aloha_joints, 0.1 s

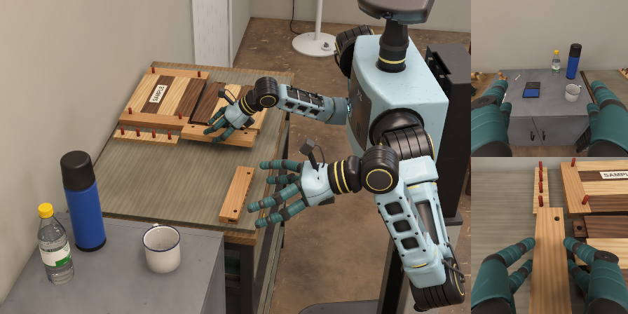R joints -18 14 6 133 -1 -72 112, 453 -331 68, 69 -22 -69, -30 -95 0, 38, tips 19 -27 131, 19 27 131, -19 29 131, -19 -29 131. L joints -11 49 67 141 -92 85 -87, 386 374 407, 90 -24 -38, -27 -96 -4, 112, tips 19 66 131, 19 -66 131, -19 -66 131, -19 66 131. Torso joints 752. Base. Camera 507 1335 1222, -6 -80 -60, -100 8 -1
[-0.196, 0.851, 1.174, 2.459, -1.609, 1.475, -1.525, 1.00, 0.019, 0.066, 0.131, 0.019, -0.066, 0.131, -0.019, -0.066, 0.131, -0.019, 0.066, 0.131, -0.320, 0.247, 0.100, 2.321, -0.014, -1.253, 1.962, 0.34, 0.019, -0.027, 0.131, 0.019, 0.027, 0.131, -0.019, 0.029, 0.131, -0.019, -0.029, 0.131, 0.752, 0.000, 0.000, 0.000]

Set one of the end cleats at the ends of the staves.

[-0.196, 0.851, 1.175, 2.459, -1.609, 1.475, -1.525, 1.00, 0.019, 0.066, 0.131, 0.019, -0.066, 0.131, -0.019, -0.066, 0.131, -0.019, 0.066, 0.131, -0.326, 0.245, 0.098, 2.316, -0.018, -1.242, 1.963, 0.34, 0.019, -0.027, 0.132, 0.019, 0.027, 0.131, -0.019, -0.010, 0.115, -0.019, 0.010, 0.114, 0.752, 0.000, 0.000, -0.001]
